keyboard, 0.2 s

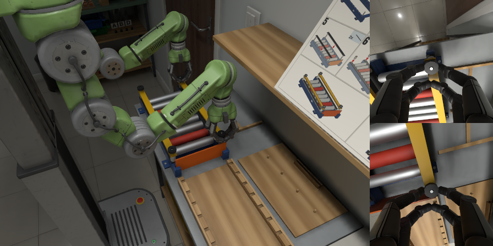R 103 690 667, 7 100 -4, 98 -6 18, 23, tips 18 -19 146, 18 20 147, -18 6 142, -18 -6 142. L -49 689 1037, 2 100 -7, 98 0 19, 23, tips 18 20 147, 18 -20 146, -18 -7 142, -18 6 142. Base. Camera 799, -3 68 73, 100 5 0

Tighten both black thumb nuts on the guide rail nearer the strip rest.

R> a6 s1 i1 e19 x15 L> a6 r1 s1 e19 x15
